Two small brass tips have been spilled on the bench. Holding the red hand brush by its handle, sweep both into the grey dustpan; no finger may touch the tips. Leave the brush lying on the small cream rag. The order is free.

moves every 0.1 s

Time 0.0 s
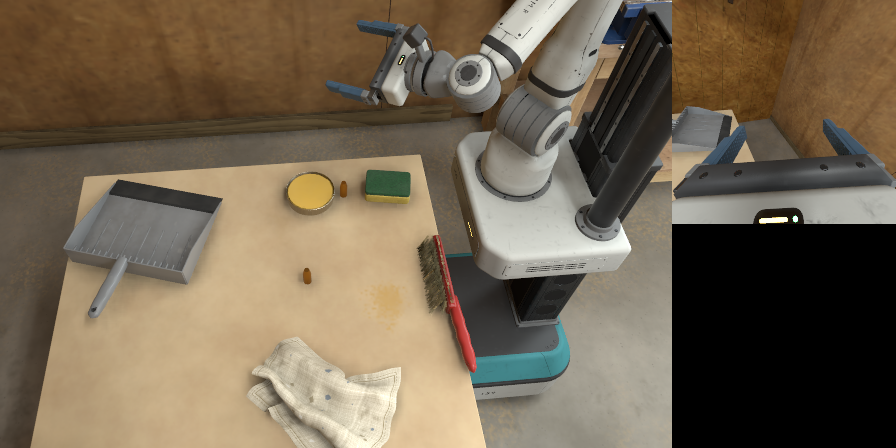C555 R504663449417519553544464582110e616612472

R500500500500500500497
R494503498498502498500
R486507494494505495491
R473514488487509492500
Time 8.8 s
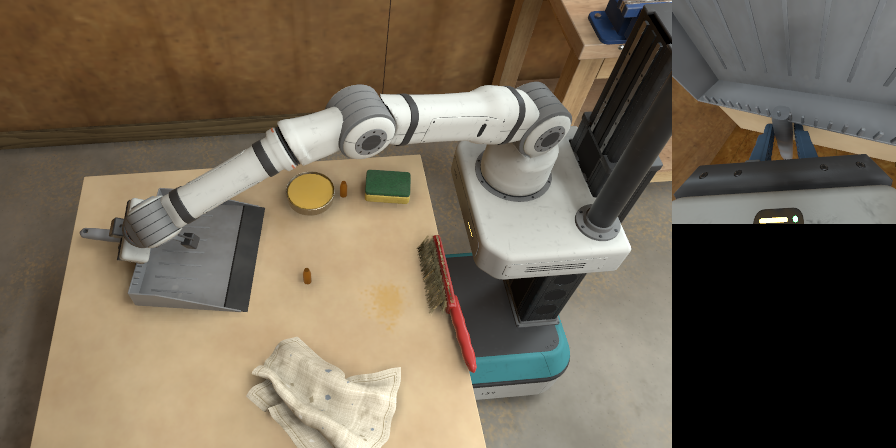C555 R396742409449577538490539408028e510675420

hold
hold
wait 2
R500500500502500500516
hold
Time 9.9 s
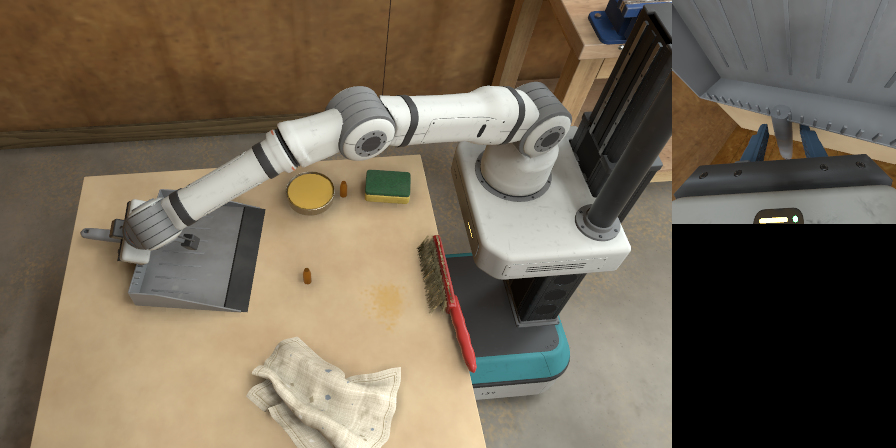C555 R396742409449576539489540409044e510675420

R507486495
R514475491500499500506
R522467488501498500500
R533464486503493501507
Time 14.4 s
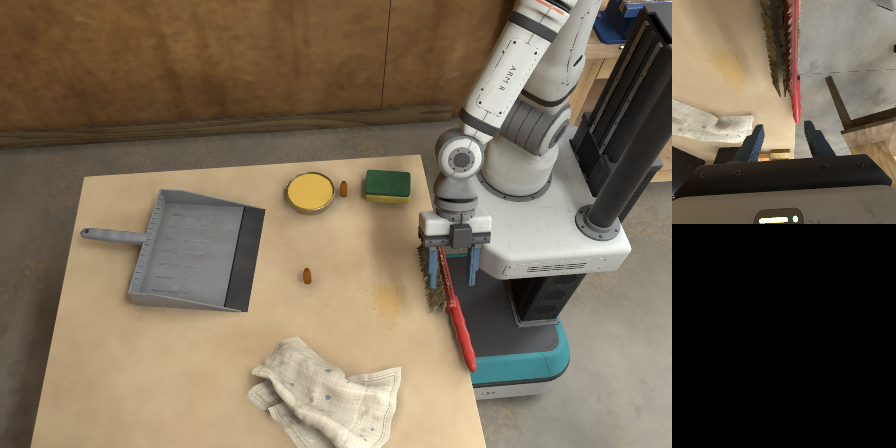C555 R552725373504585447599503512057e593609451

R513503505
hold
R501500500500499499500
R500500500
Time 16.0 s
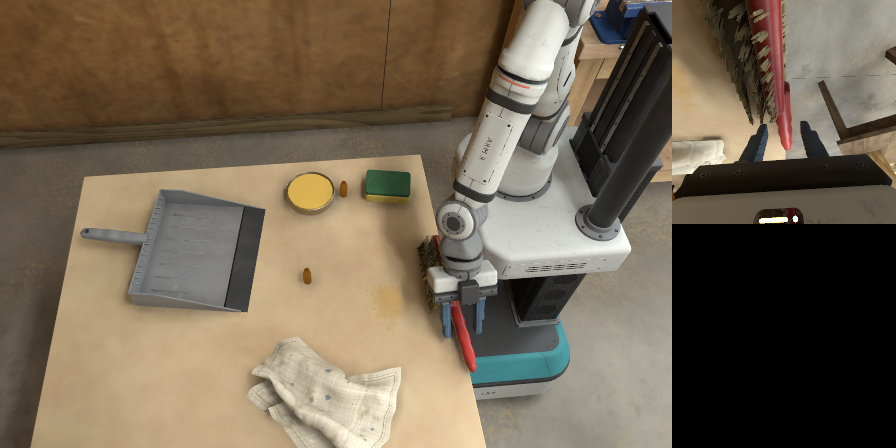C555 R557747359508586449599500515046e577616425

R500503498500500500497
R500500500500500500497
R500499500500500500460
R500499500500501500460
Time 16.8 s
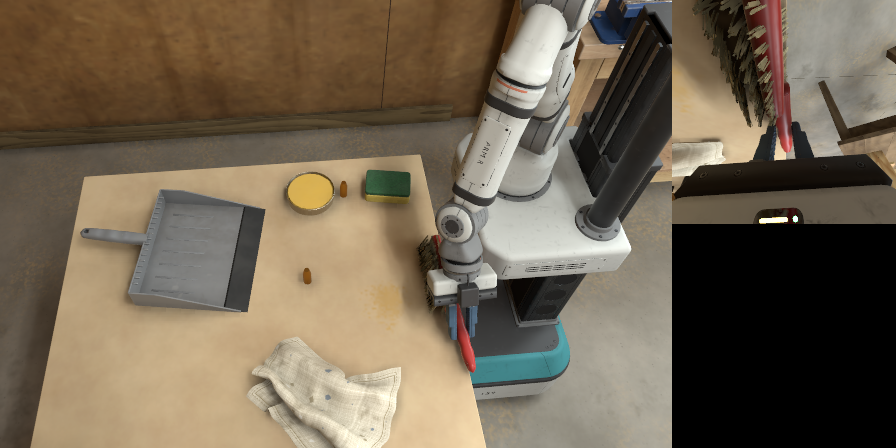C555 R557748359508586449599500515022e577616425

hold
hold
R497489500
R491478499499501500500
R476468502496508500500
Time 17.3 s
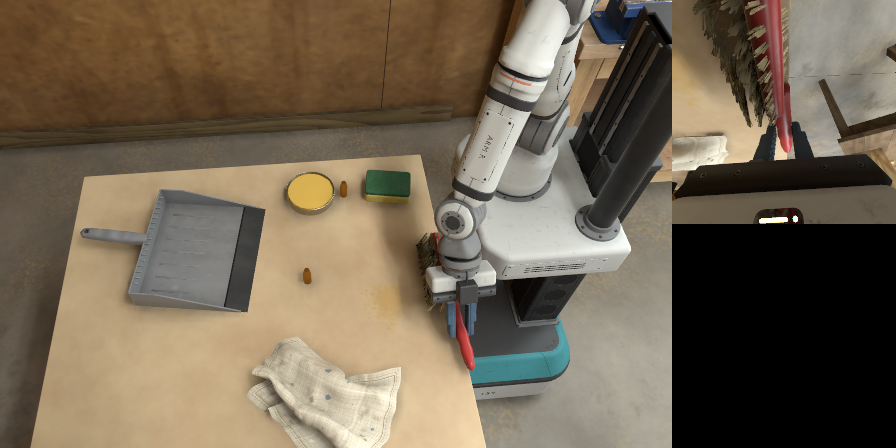C555 R555744358508585448599500514022e578614428

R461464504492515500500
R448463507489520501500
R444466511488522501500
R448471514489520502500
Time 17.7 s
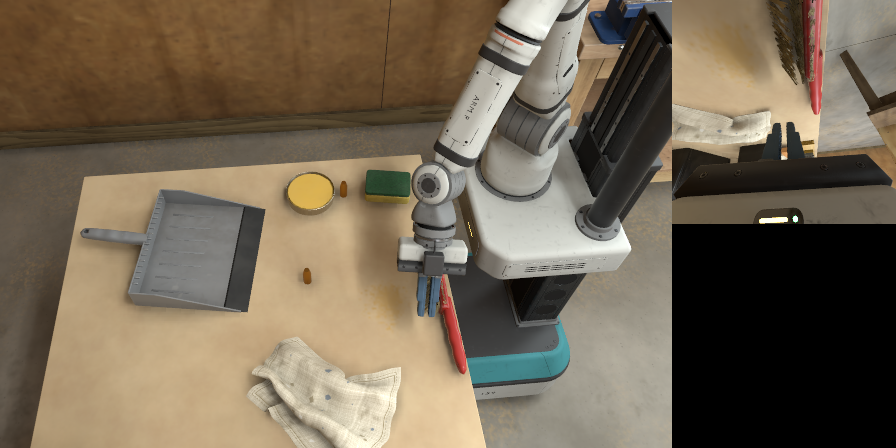C555 R536729362493577437599500488002e581611439

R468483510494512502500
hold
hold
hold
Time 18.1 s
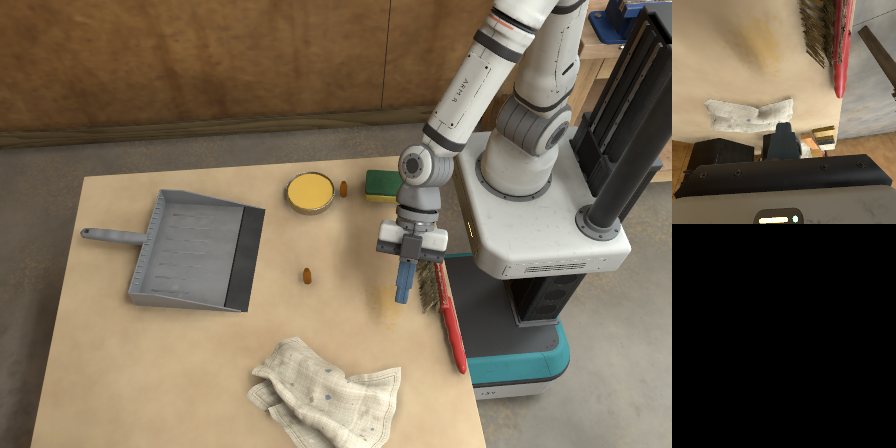C555 R528725364485574434598501478000e582611442

hold
R509504500502496500540
R519508500504493499540
R528512501507489499540
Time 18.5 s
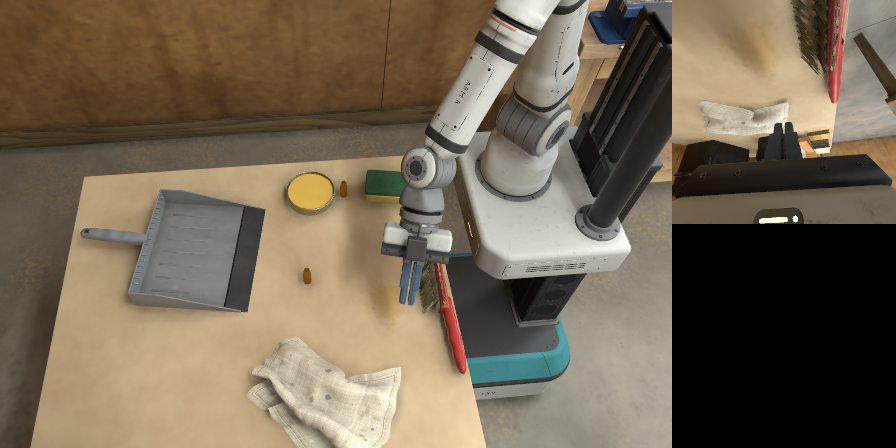C555 R531726364488575435599501483007e582611442

R533514501508487499540
R535515501508487499536
R534516501508487499525
R530517500507489499500
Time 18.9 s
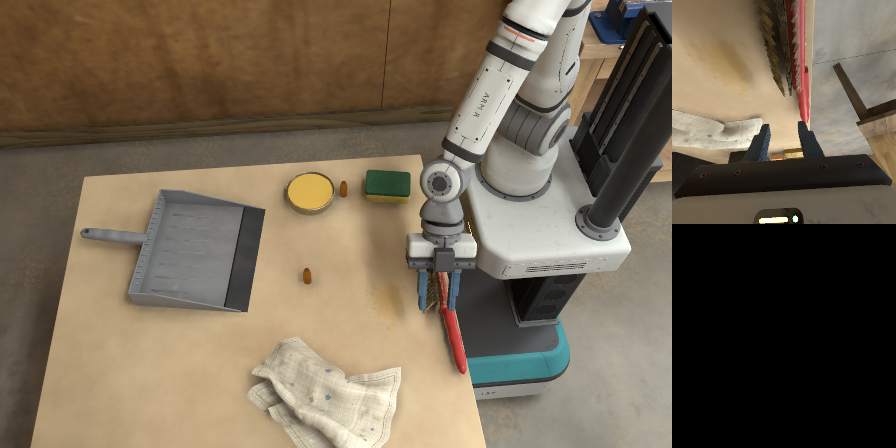C555 R545733364500583444600501502043e583611440

R523519497505491499505
R515519495503494500500
R509519493502497500500
R504518493
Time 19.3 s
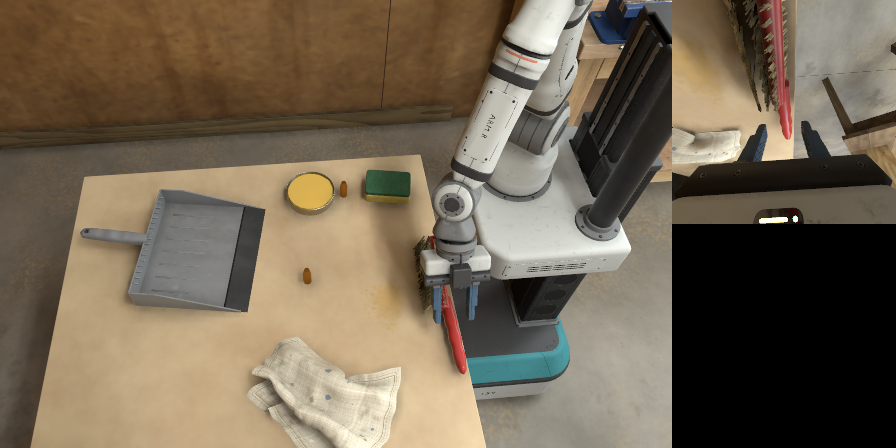C555 R553741363505586449599500511048e580613433

R502517492500499500496
R501516493
R501514494
R500508497
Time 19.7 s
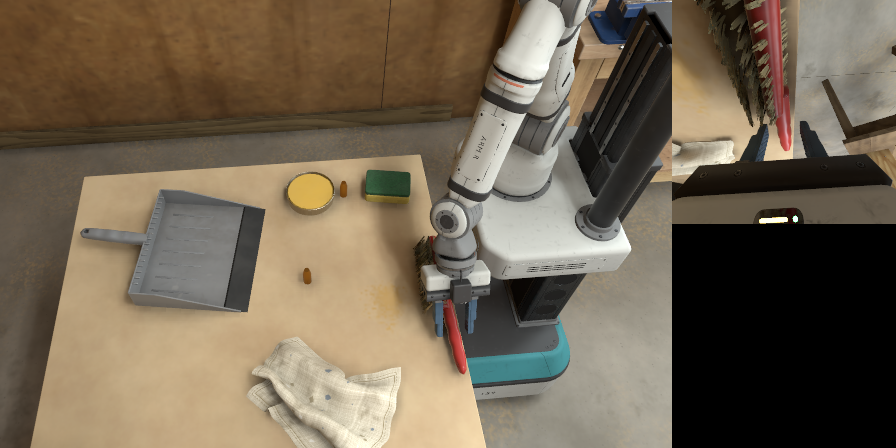C555 R553747360506586449599500512044e576616425

hold
hold
R500500500500500500460
R500500500500500500460
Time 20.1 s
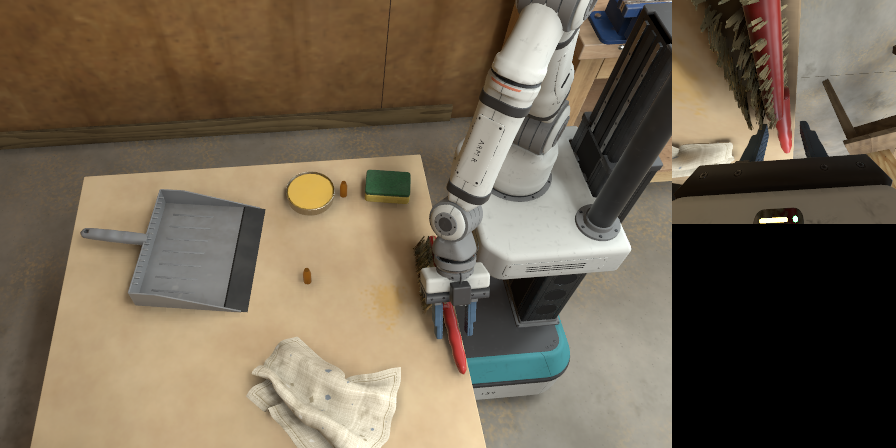C555 R553748359506586449599500512044e575616425

R500500500500500500460
R500500500500500500464
hold
hold
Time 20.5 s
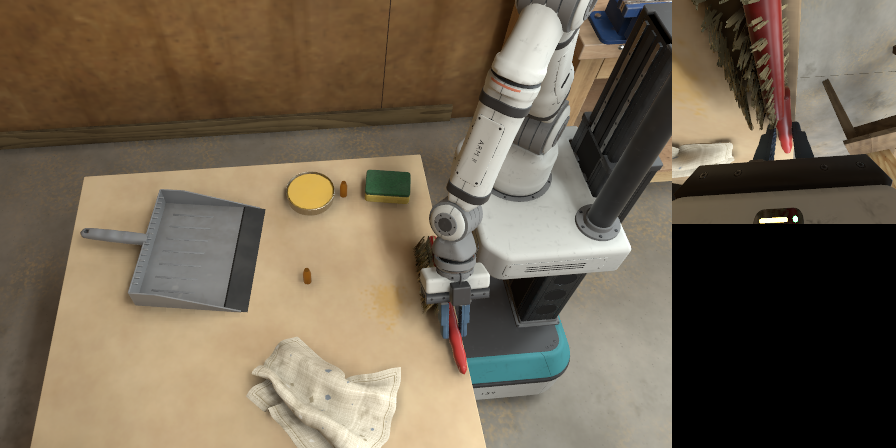C555 R553748359506586449599500512022e575616425

hold
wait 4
R498491500
R493481500500501500500
R483472501497505500500
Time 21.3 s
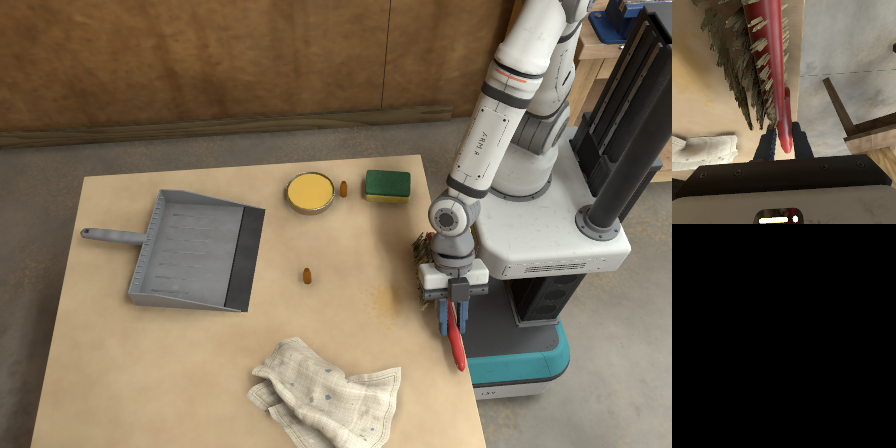C555 R551743359505585448599500510022e577615428

R472469503495510499500
R463469505493514500500
R459471508491516501500
R457473510491517501500
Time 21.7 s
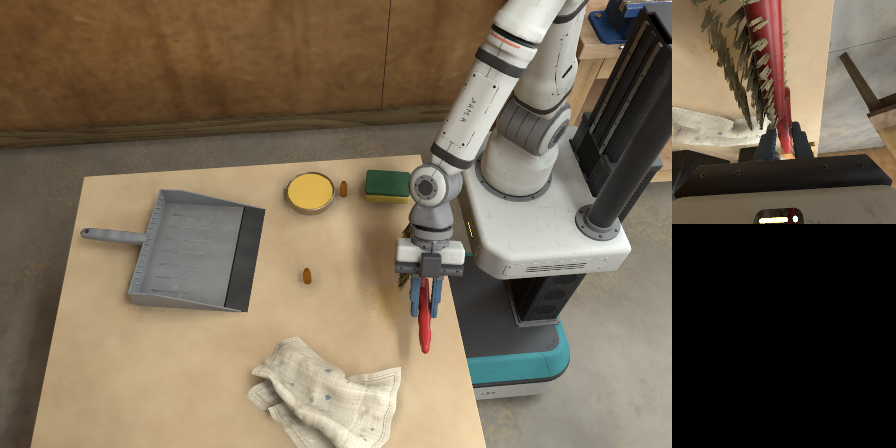C555 R536730362494578438599500490022e580612437

R456474513491518502500
R456474516492518503500
R456475519492518504500
R456476522492517504500
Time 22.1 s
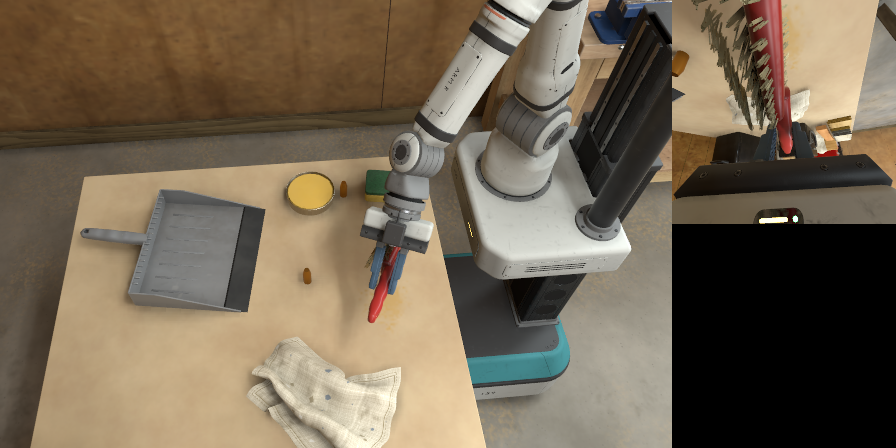C555 R517720369474569432594501465022e582610444

R456477525492517504500
R457477529493518505500
R458478532494519505500
R460480535494518506500
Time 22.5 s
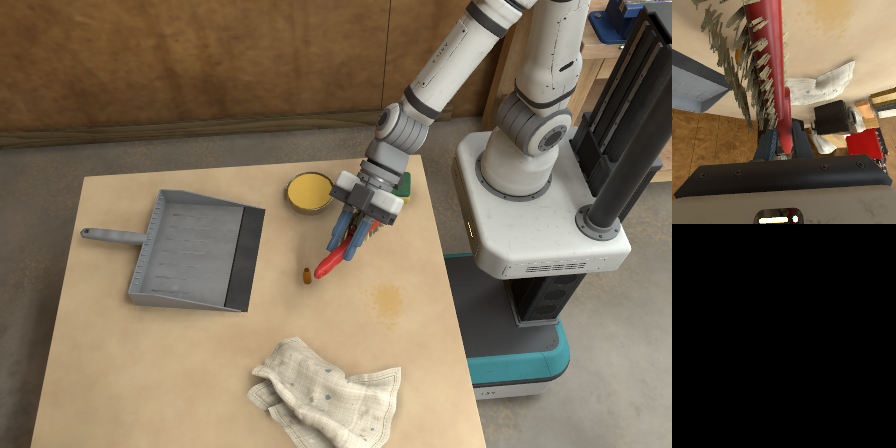C555 R501712379455560434584502445022e584610449

R461481538495518506500
R463482542495519506500
R465483544496519506500
R468484547496519506500
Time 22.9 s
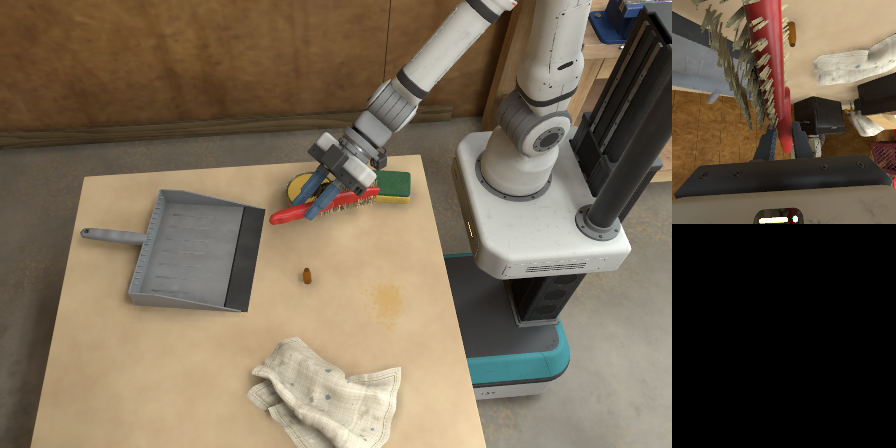C555 R483703399432549445564503423022e586609452

R470485549497519506500
R473486552497519506500
R476488553498519506500
R480489556498520505500
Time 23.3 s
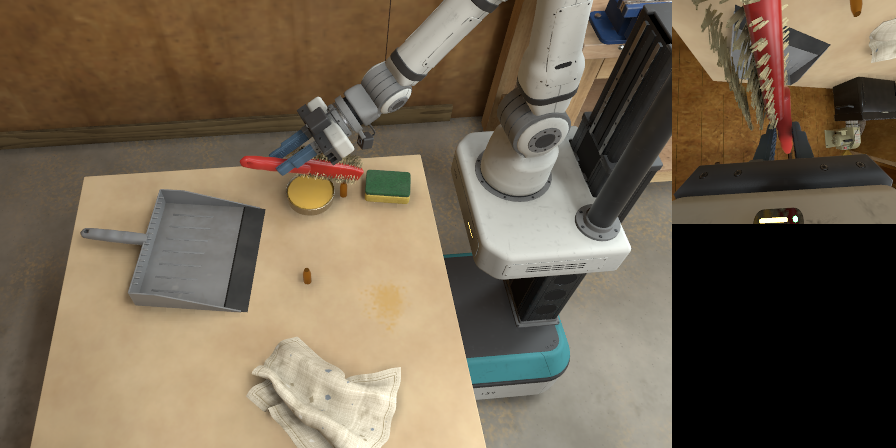C555 R472698421416540464541504409022e587609454

R483490557499520505500
R487495556499519505500
R490502552499517504500
R494516536500512503500
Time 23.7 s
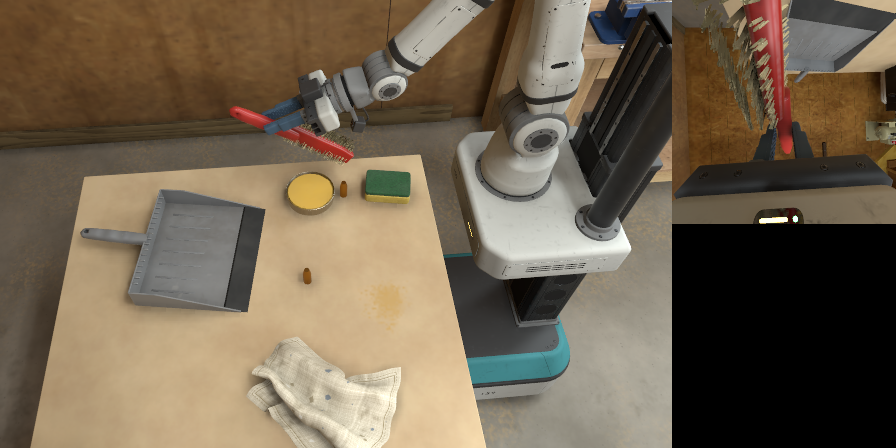C555 R467697443407533485517504401022e586609455

R497527518500507501500
R499529505
R500523501
R502513500
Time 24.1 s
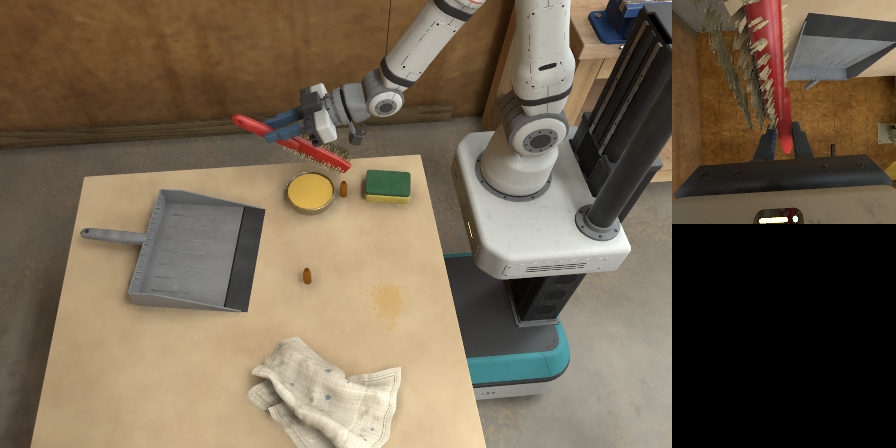C555 R467707446406532489513504401022e575611455

hold
hold
hold
R501505500501500499500
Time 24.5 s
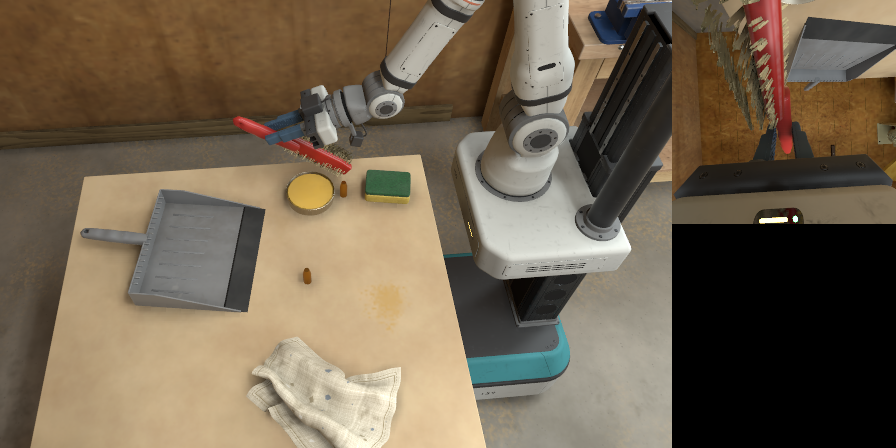C555 R467708446406533489513504401022e573612455

R502511500501500498500
R503515499500500498500
R503515499500500498500
R503513497
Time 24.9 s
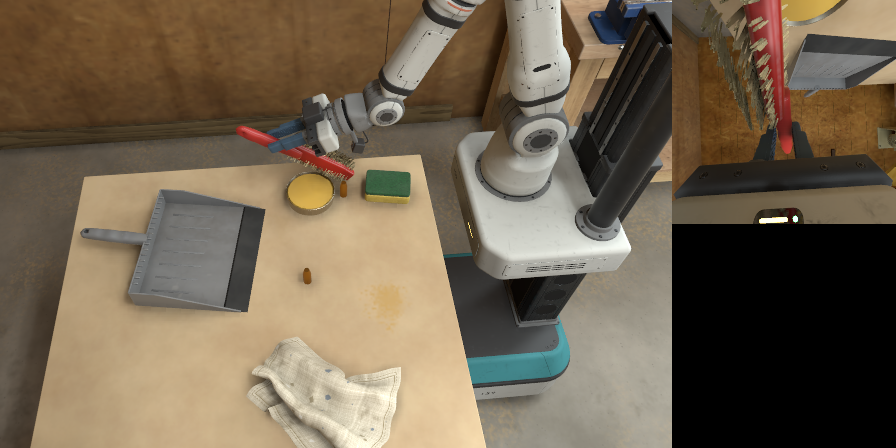C555 R468714445407535489513504401022e569613454

R503510494
R503506491500500499500
R502502489
R502499486
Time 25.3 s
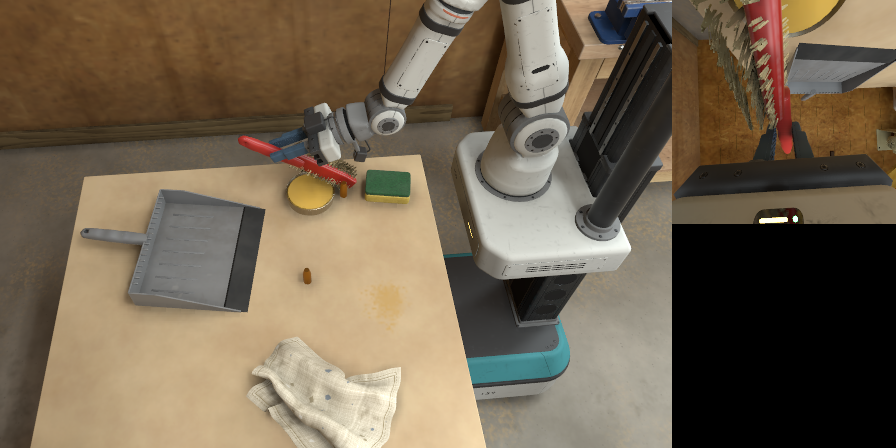C555 R469716441407535489513504401022e566614452

R502499482
R502499480
R502500478
R502500477
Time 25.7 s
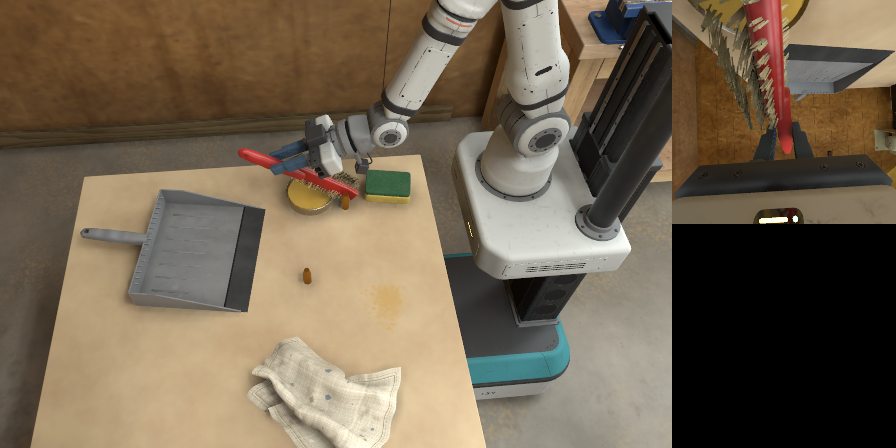C555 R469716433407535489513504401022e567614449

R502500475
R503499473
R503499472
R503499472
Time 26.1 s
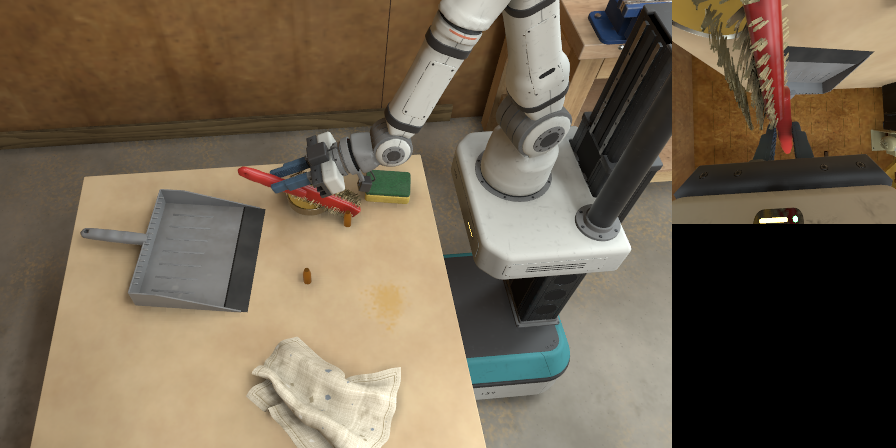C555 R470716421407535489513504401022e567614444

R503500472
R503499471
R503499471
R502499473
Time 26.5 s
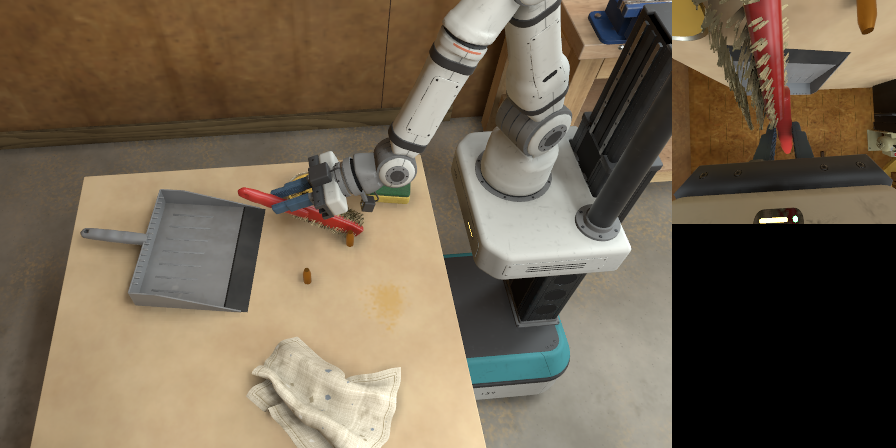C555 R472716409407535489513504401022e567615439

R502500475
R502500480
R502499486
R501499493
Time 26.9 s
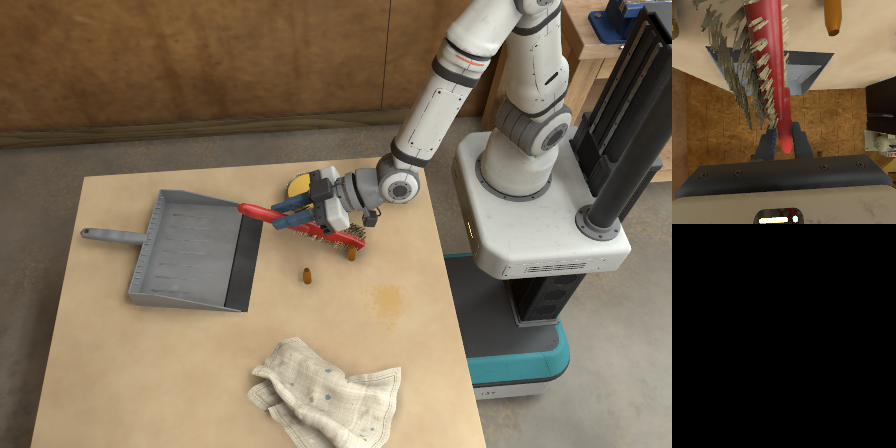C555 R472716402407535489513504401022e566616435

hold
hold
hold
R504494507500499499500
R507489510500497499500
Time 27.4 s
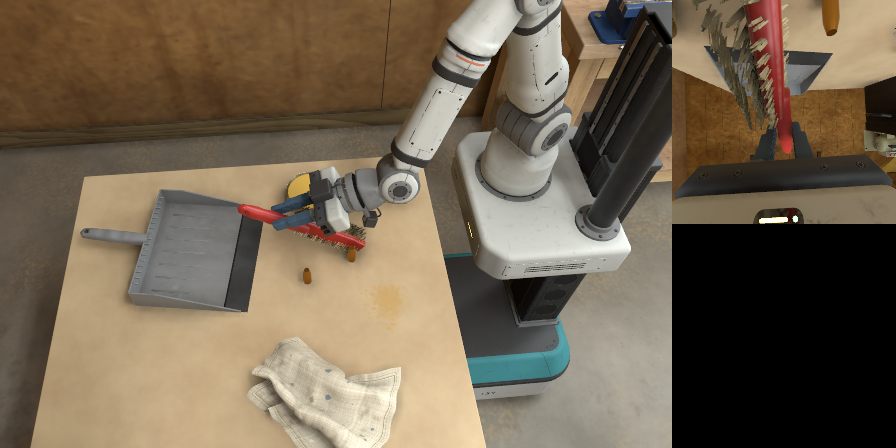C555 R472716402407536489514504401022e567615436

R511488502500490499500
R512491488500483499500
R513494480501480498500
R514494478501480497500
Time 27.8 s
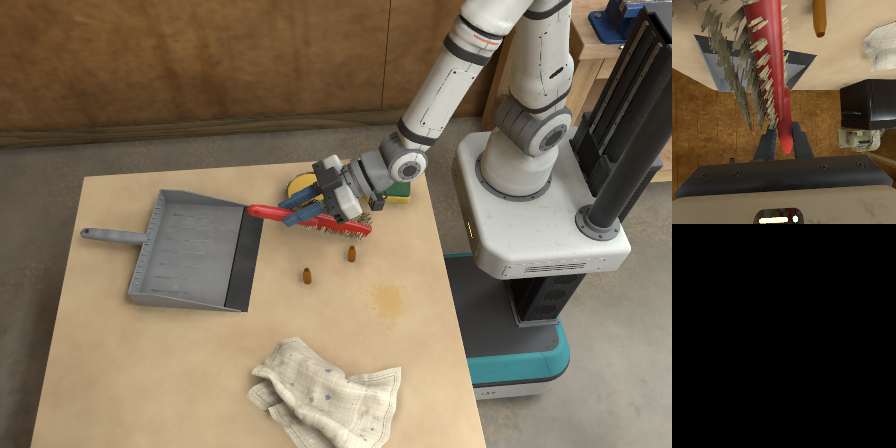C555 R477712399412537470533504406022e573613442

R516494478501479496500
R517495478501479496500
R518496478502479496500
R519496478503479496500
